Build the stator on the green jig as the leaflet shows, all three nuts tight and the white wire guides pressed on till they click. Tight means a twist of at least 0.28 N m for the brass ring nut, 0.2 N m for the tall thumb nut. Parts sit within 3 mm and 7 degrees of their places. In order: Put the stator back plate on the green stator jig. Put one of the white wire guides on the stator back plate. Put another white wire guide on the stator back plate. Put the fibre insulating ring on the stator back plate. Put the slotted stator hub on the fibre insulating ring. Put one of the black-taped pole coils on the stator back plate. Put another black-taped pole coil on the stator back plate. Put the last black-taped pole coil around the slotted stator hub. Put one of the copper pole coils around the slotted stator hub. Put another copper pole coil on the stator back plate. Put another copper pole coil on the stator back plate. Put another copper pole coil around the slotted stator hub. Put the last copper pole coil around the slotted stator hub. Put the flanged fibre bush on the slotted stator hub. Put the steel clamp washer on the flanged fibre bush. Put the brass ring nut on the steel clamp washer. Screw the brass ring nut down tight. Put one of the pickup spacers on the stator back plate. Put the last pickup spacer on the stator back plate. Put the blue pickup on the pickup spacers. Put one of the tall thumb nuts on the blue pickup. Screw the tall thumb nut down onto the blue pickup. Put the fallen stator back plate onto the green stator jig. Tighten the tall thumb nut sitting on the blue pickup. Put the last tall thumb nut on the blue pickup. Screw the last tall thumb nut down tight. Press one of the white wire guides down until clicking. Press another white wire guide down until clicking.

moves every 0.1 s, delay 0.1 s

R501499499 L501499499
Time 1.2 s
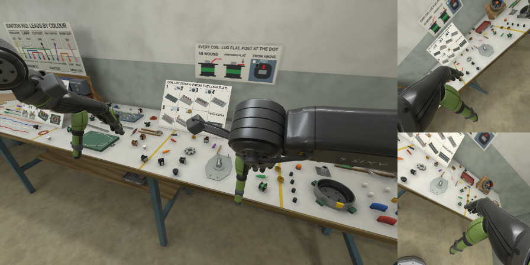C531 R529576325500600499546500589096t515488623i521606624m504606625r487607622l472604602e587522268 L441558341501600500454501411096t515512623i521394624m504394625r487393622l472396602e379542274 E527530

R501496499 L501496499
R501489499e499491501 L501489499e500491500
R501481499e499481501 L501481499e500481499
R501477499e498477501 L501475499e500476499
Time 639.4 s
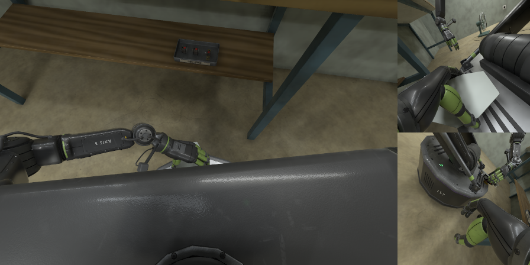C569 R599660267500600500400500491052t515514624i524580625m506581625r490541567l479539559e634547238 L495661280523592470403525502096t515523618i522396624m505403627r488397622l472397603e396595274 E494569

L509501498
L506501499
hold
hold
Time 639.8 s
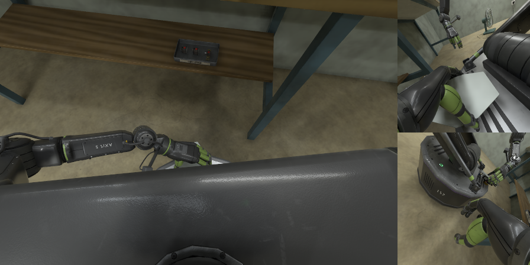C569 R599660267500600500400500491052t515514624i524580625m506581625r490541567l479539559e633547238 L497661280524593471403524497096t515523618i522396624m505403627r488397622l472397603e396596273 E494569

L503500499500500495500
L500501499500499493500
L497501499500500489500
L495501499500501487500
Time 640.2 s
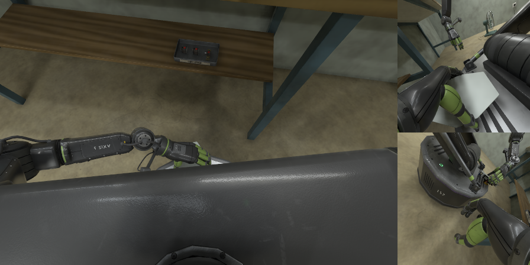C569 R599660267500600500400500491052t515514624i524580625m506581625r490541567l479539559e633547238 L496661280529591472404529496096t514523618i522396624m505403627r488397622l472396603e395596272 E494569

L494501499500500486500
L494502500500500486500
L495502500501501487500t493481504i500512503l501504502
L496502500501500489500
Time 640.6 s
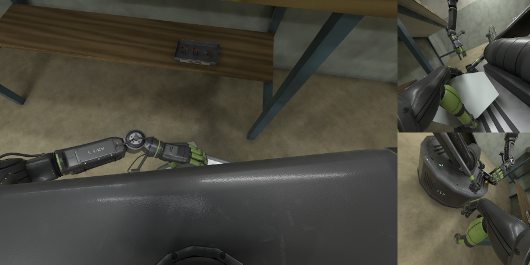C569 R599660267500600500400500491052t515514624i524580625m506581625r490541567l479539559e634547239 L493660280545585472411546497096t513522618i522395624m505403627r488397622l472396602e393599262 E494569

L498501500t494481504m500508500l501503502
hold
Lt495482504i499513503
Lt496482504l501505503
hold
L501501499502500498500
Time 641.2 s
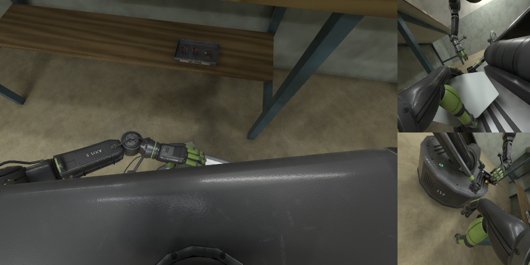C569 R599660267500600500400500491052t515514624i524580625m506581625r490541567l479539559e634547239 L492660280550582473414551497096t514522619i522395624m505402627r489396622l473396602e393601258 E494569

L501502497504500498500
L500502497505500498500
L499502497505500498500
hold
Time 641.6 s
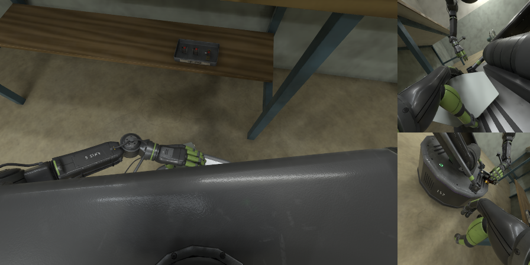C569 R599660267500600500400500491052t515514624i524580625m506581625r490541567l479539559e634547239 L492661279551583478415553500096t514522619i522395624m505402626r488396622l473396602e393601256 E494569

L500501499501500499500t497484505i499510503m499507501r499501500l501504502
Lt498495501i500503501m500502500r500501500l500501501
L500501500501500499500t500501499i500499499m500499500r500499500l500499500
L497498498502499499500t500503498i500497498m500497500r500497500l500497498
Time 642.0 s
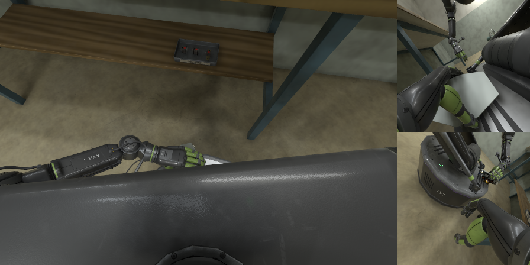C569 R599660267500600500400500491052t515514624i524580625m506581625r490541567l479539559e634547239 L492661279552583480416554502096t514522618i522394623m504402627r488396622l472396602e392601255 E494569

L494494496503499498500t500504497i500496497m500495500r500495499
L489488496503500499500t502509493i500484489m500475487r500482489l500488490
L487484496t500507495i500486491m500475485r500485490
L491489498t500503497m500484488l499492493
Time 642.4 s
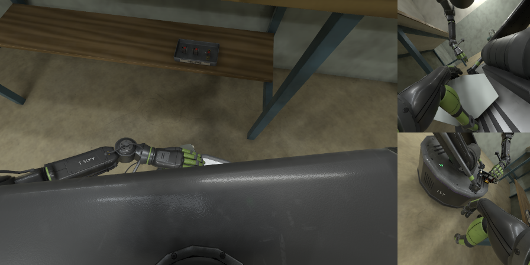C569 R599660267500600500400500491052t515514624i524580625m506581625r490541567l479539559e634547239 L490658277554583484416555503096t515528615i522386618m504390624r488388618l472390598e389599252 E494569

Lm500496496r499495496l498495495
L500499500m500501500
Lm500501501
Li499499500r500499500
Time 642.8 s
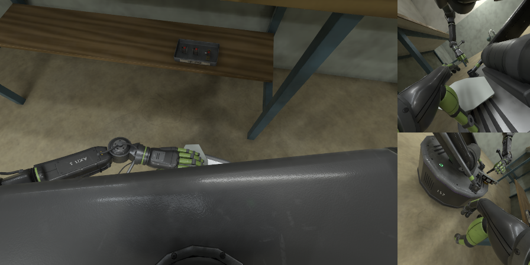C569 R599660267500600500400500491052t515514624i524580625m506581625r490541567l479539559e634547239 L488655277554583484416555504096t515531611i522377613m504375612r487376610l471380589e387597251 E494569

Ll500500501
hold
Ll501500500
hold
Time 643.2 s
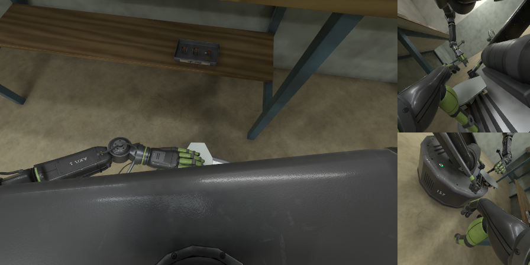C569 R599660267500600500400500491052t515514624i524580625m506581625r490541567l479539559e634547239 L488655277554583484416555504096t515531612i521376612m504375613r487375610l471380589e387597251 E494569

L499497501l500499499
L494487502
L490477503
L489472504
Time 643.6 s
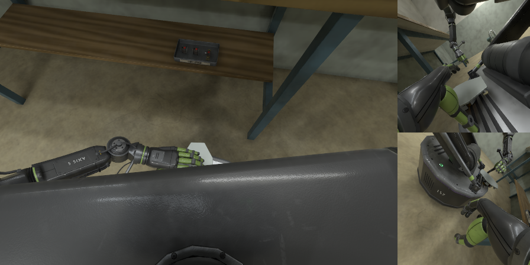C569 R599660267500600500400500491052t515514624i524580625m506581625r490541567l479539559e634547239 L487653277554583484416555504096t515531612i521376612m504375613r487375610l471379588e386595251 E494569

L491474504499499500500
L496482506495496503500
L501489508491492507500
L503491509489491509500
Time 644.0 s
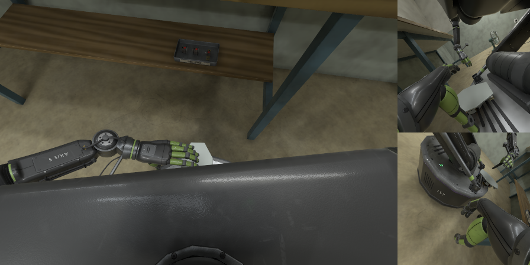C569 R599660267500600500400500491052t515514624i524580625m506581625r490541567l479539559e634547239 L483643279552584483415553499096t515531612i521376612m504375613r487375610l471379588e381588252 E494569

L502492509490492507500
L501495506495495504500
hold
hold
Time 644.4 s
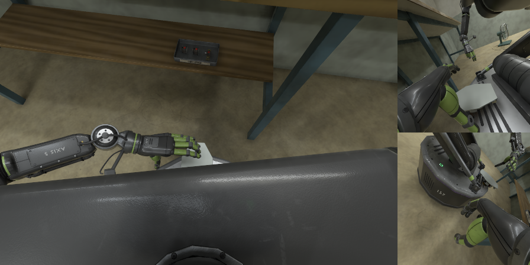C569 R599660267500600500400500491052t515514624i524580625m506581625r490541567l479539559e634547239 L484640282545586478411542484096t515531612i521376612m504375613r487375610l471379588e380584257 E494569

hold
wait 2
Lt500497502i501503502m500501501r500503501
Lt503492506i502509507m501506505r499522506l501510509
Lt499487509i502512509m501512509r500567494l504544518
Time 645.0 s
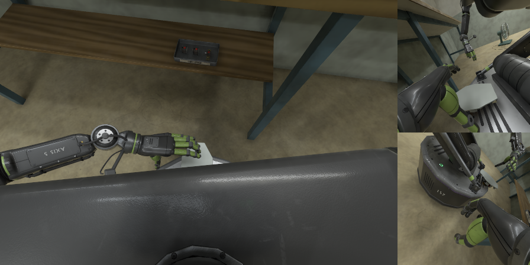C569 R599660267500600500400500491052t515514624i524580625m506581625r490541567l479539559e634547239 L484640282545587478411542483096t515529613i521378614m504376614r487378611l471380589e380584257 E494569

Lt500485509i502512508m502513509r502576468l507573498
Lt501489505i501510505m501512507r503551453l507565462
Lt500494503r502517468l503533458
Ll501505474
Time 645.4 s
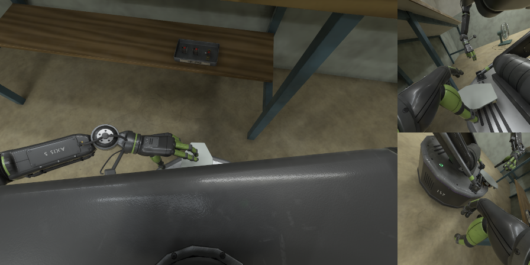C569 R599660267500600500400500491052t515514624i524580625m506581625r490541567l479539559e634547239 L484640282545587478411542483096t516513623i524392623m506392624r489459575l478460575e380584257 E494569

Ll501500495
Lr500500495l501500497
Lr500499497
Lr500500498
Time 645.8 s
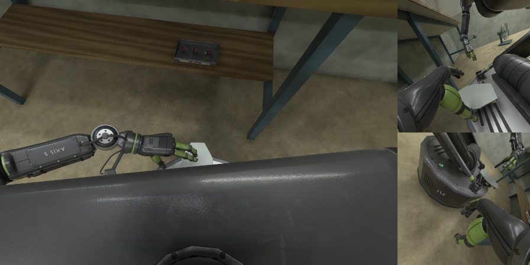C569 R599660267500600500400500491052t515514624i524580625m506581625r490541567l479539559e634547239 L484640282545587478411542483096t515512623i524394624m506394625r490460568l479461561e380584257 E494569

Lr500500499l500500499
hold
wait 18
L501509499499500500500t500492502i500507502m500505500
L503517498t500490502i500510502
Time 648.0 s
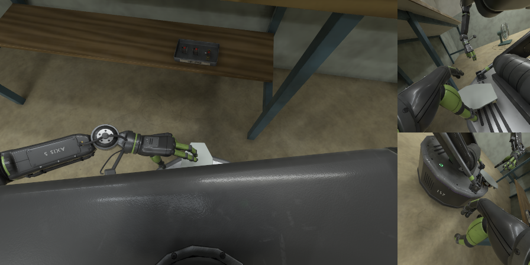C569 R599660267500600500400500491052t515514624i524580625m506581625r490541567l479539559e634547239 L484640282545587478411542483096t515512623i524394624m506394625r490460566l479461560e380584257 E494569

L505520497t500492501i500508501m500505500
L505520497t500496500i500504500m500505500
L504520497t500497500i500503500m500505500
L503519498t500496500i500504500m500505500
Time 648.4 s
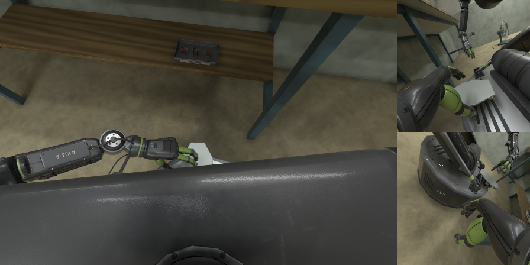C569 R599660267500600500400500491052t515514624i524580625m506581625r490541567l479539559e634547239 L486648281545586477411542483085t515502625i524404626m506400625r490460566l479461560e383589257 E494569

L502515499t500496500m500505500
L501511500t500496500i500503500m500505500
L499508501t500496500i500504500m500505500
L499506500m500505500
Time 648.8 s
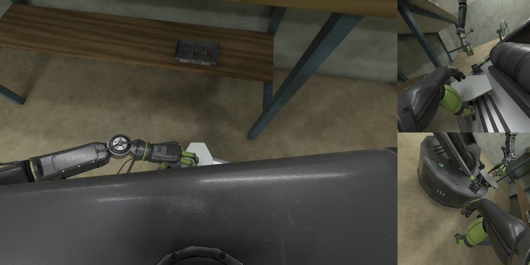C569 R599660267500600500400500491052t515514624i524580625m506581625r490541567l479539559e634547239 L487655280545586477411542483075t515498625i524408626m506407625r490460566l479461560e385593256 E494569

L497505499t500497500i500504500m500505500
L494505499t500497500i500504500m500505500
L492505499t500497500i500504500m500505500
L492504498t500497500i500504500m500505500
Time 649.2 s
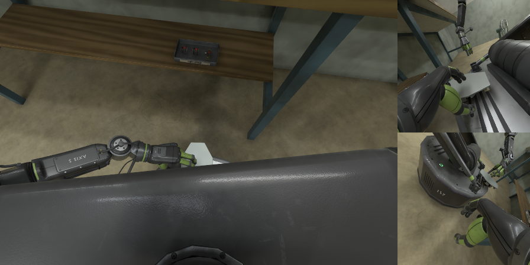C569 R599660267500600500400500491052t515514624i524580625m506581625r490541567l479539559e634547239 L486658280545586477411542483066t515494625i523413626m506413625r490460566l479461560e386594255 E494569

L492504498t500496500i500504500m500505500
L492503498i500504500m500505500
L493504498t500496500i500504500m500505500
L493504499t500496500i500505500m500505500
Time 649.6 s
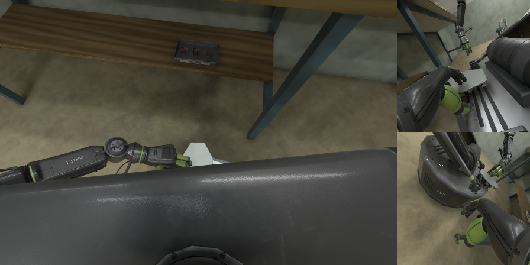C569 R599660267500600500400500491052t515514624i524580625m506581625r490541567l479539559e634547239 L482659279545586478411542483056t515490625i523418626m506420625r490460566l479461560e385594253 E494569

L493505499t500496500i500505500m500505500
L494505498t500496500i500505500
L495506498t500496500i500506500m500506500
L495506499t500496500i500506500
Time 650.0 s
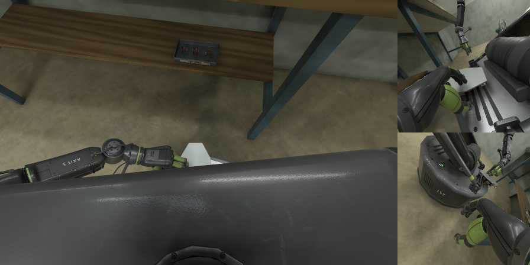C569 R599660267500600500400500491052t515514624i524580625m506581625r490541567l479539559e634547239 L480661278546586478411543483048t515485625i523425626m506420626r490460566l479461560e384593251 E494569

L496506499t500495500i500506500m500505500
L497505500t500496500i500506500m499505500
L498503501t500495500i500506500m499504501
L499502501t499495500i500506500m500504501
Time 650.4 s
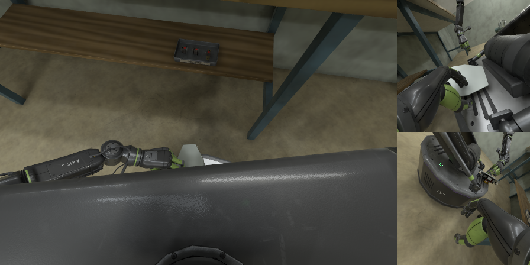C569 R599660267500600500400500491052t515514624i524580625m506581625r490541567l479539559e634547239 L478663277545586478411543483034t516480625i523432626m507429625r490460566l479461560e384593250 E494569

L500501500t499495500i500506500m500504501
Lt500494500i500506500m500505500
L500500500t500494500i500507500m500505500
L499499500t500494500i500507500m500505500
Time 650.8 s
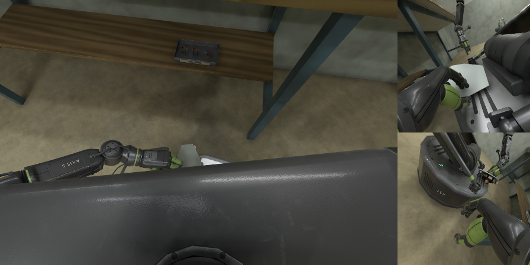C569 R599660267500600500400500491052t515514624i524580625m506581625r490541567l479539559e634547239 L478663278545586478411542483021t515474625i523440626m506435625r490460566l479461560e384594250 E494569

L499498500t500494500i500507500m500505500
L498498499t500494500i500505499m500505500
L497497499t500494500m500505500
L496495499t500494500m500505500
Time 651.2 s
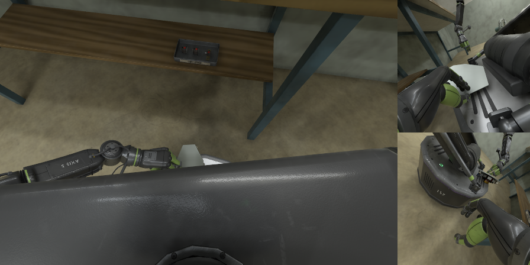C569 R599660267500600500400500491052t515514624i524580625m506581625r490541567l479539559e634547239 L478663277545586478411542483006t515466625i524448626m506441625r490460566l479461560e384593250 E494569

Lt500494500m500505500
hold
Lt500494498i499503500m500503499r500500499l500500499
Lt501489496i499505499m500504498r500500497l500500497
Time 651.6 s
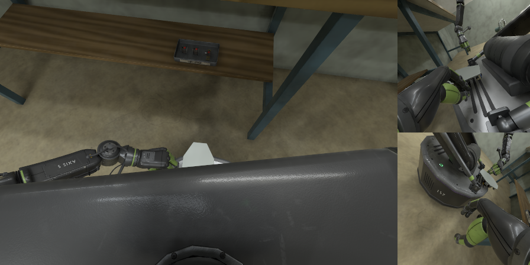C569 R599660267500600500400500491052t515514624i524580625m506581625r490541567l479539559e634547239 L477661277545586478411542483000t515460625i524449625m506447626r490460566l479461560e383592249 E494569

Lt501485494i498508497m499506497l501500497
Lm499506497r500500497l501499497
Lt502487495r500500497l501499498
L499498500r500500497l500500498
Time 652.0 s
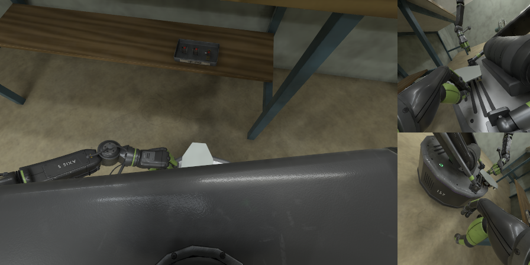C569 R599660267500600500400500491052t515514624i524580625m506581625r490541567l479539559e634547239 L477661277545586478411542483000t514456624i524451625m506449625r490460563l479460556e383592249 E494569

L499492500r500500497l500500498
L498485501r500500497l500500498
L497481501r500499497l500499498
L499482501l500499498
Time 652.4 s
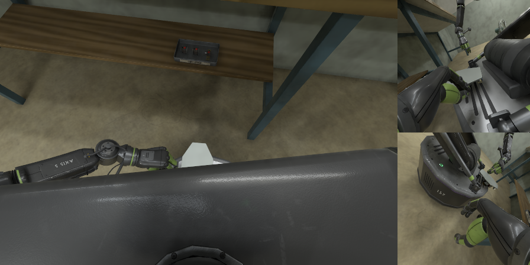C569 R599660267500600500400500491052t515514624i524580625m506581625r490541567l479539559e634547239 L476658277545586478411542483000t515456624i524450625m506449625r490460559l479460554e381590249 E494569

L511489504r500499498l500499498
L524496508r500499499
L529499509r500499499l500499499
L527500509r500499499
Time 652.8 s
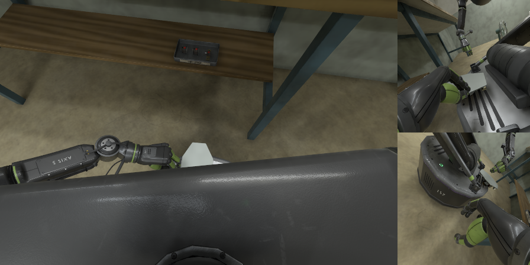C569 R599660267500600500400500491052t515514624i524580625m506581625r490541567l479539559e634547239 L481653279545586477411542483000t515456624i524450625m506449625r490459557l478459551e382590253 E494569

L517504506r499499499
L505508502r499499499
L500509500
L499507500r500499500
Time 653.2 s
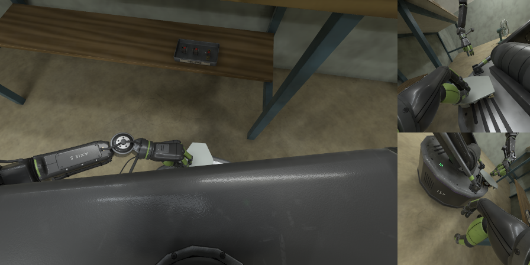C569 R599660267500600500400500491052t515514624i524580625m506581625r490541567l479539559e634547239 L489655281545586477411542483000t515456624i524450625m506449625r490458556l478458551e387594258 E494569

L497505499
L494506499
L492507498
L491506498
